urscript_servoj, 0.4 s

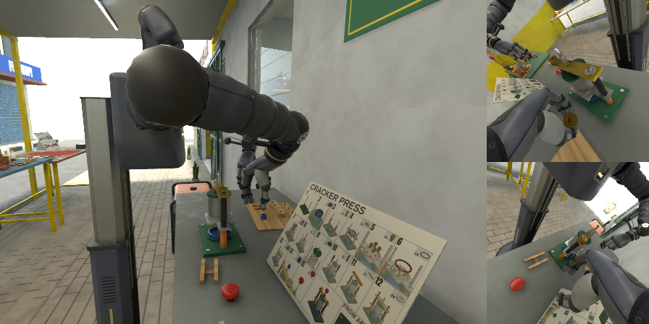R joints 104 82 -114 125 -58 70 100, 318 -266 251, 0 0 -100, -39 92 0, 43, tips 14 18 124, 24 76 126, 6 76 125, -10 40 66, -21 39 60. L joints 99 53 -122 119 120 -45 -67, 366 137 194, 1 0 -100, 36 93 0, 23, tips 15 -27 124, 24 -65 126, 6 -65 125, -10 -43 56, -22 -42 51. Torso joints 842. Base. Camera 162 -871 466, 20 97 -17, 98 -20 1
servoj([1.8180, 1.4302, -1.9972, 2.1778, -1.0050, 1.2265, 1.7500]) # right
rq_move(142) # right
set_thumb([0.014, 0.018, 0.124]) # right
set_index([0.024, 0.076, 0.126]) # right
set_middle([0.006, 0.076, 0.125]) # right
set_ring([-0.010, 0.040, 0.066]) # right
set_little([-0.021, 0.039, 0.060]) # right
servoj([1.7354, 0.9254, -2.1228, 2.0728, 2.0982, -0.7807, -1.1754]) # left
rq_move(193) # left
set_thumb([0.015, -0.027, 0.124]) # left
set_index([0.024, -0.065, 0.126]) # left
set_middle([0.006, -0.065, 0.125]) # left
set_ring([-0.010, -0.043, 0.056]) # left
set_little([-0.022, -0.042, 0.051]) # left
set_torso([0.842])
set_base([0.000, 0.000, 0.0000])

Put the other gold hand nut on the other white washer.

servoj([1.8221, 1.4319, -1.9941, 2.1786, -1.0021, 1.2313, 1.7523]) # right
rq_move(141) # right
set_thumb([0.015, 0.018, 0.124]) # right
set_middle([0.007, 0.076, 0.125]) # right
set_little([-0.021, 0.039, 0.059]) # right
servoj([1.8786, 0.9690, -2.1069, 2.3576, 2.0744, -0.8406, -1.0572]) # left
rq_move(232) # left
set_thumb([0.017, -0.044, 0.119]) # left
set_index([0.022, -0.055, 0.123]) # left
set_middle([0.006, -0.057, 0.122]) # left
set_ring([-0.011, -0.043, 0.056]) # left
set_torso([0.840])
set_base([0.000, 0.000, -0.0001])
